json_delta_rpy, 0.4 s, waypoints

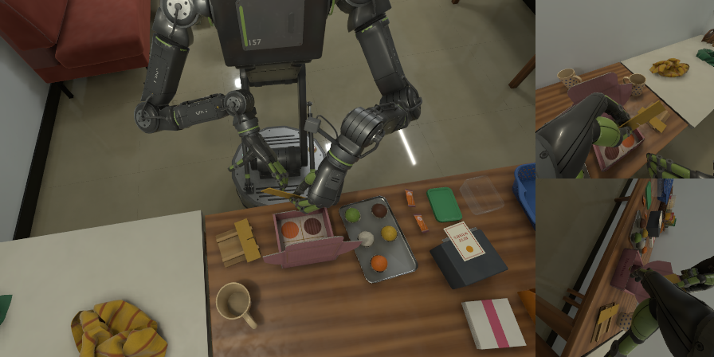R 406 -76 102, 63 -38 -67, 39 91 -16, 96, tips 15 -32 111, 21 125 112, 4 125 112, -13 126 109, -29 121 88. L 508 29 205, -17 -53 -83, -98 16 10, 0, tips 15 -43 124, 23 -54 125, 7 -54 124, -10 -42 56, -22 -42 51. Base. Camera 795 -14 876, -45 -3 -89, 5 100 -6

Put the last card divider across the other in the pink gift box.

{"right": {"position": {"x": 11.5, "y": -46.7, "z": -23.3}, "rotation": {"roll": 13.0, "pitch": 7.5, "yaw": -14.2}, "thumb": {"thumb_x": 0.0, "thumb_y": -0.4, "thumb_z": -0.9}, "index": {"index_x": 0.0, "index_y": 0.2, "index_z": -0.1}, "middle": {"middle_x": 0.1, "middle_y": 0.4, "middle_z": -0.5}, "ring": {"ring_x": 0.1, "ring_y": 0.0, "ring_z": -0.1}, "little": {"little_x": 0.5, "little_y": -0.8, "little_z": 0.8}}, "left": {"position": {"x": -22.9, "y": 31.0, "z": 6.3}, "rotation": {"roll": -11.2, "pitch": -13.6, "yaw": 11.7}, "thumb": {"thumb_x": 3.0, "thumb_y": -24.0, "thumb_z": -11.2}, "index": {"index_x": -2.5, "index_y": 12.7, "index_z": -5.6}, "middle": {"middle_x": -1.8, "middle_y": 11.4, "middle_z": -6.5}, "ring": {"ring_x": -0.3, "ring_y": 0.2, "ring_z": 0.3}, "little": {"little_x": 0.4, "little_y": 0.0, "little_z": -0.2}}}
